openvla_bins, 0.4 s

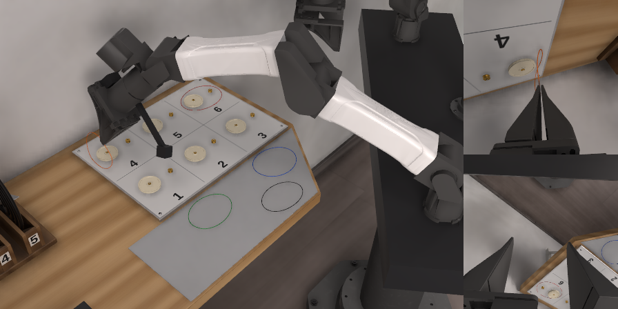R 230 -256 1258, 1 72 69, -17 68 -71, 75. L -253 -29 1161, -68 42 60, -50 33 -80, 2. Camera 1622, 0 -74 -67

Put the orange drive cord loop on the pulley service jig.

128 128 128 128 128 128 255 146 121 153 105 134 129 6
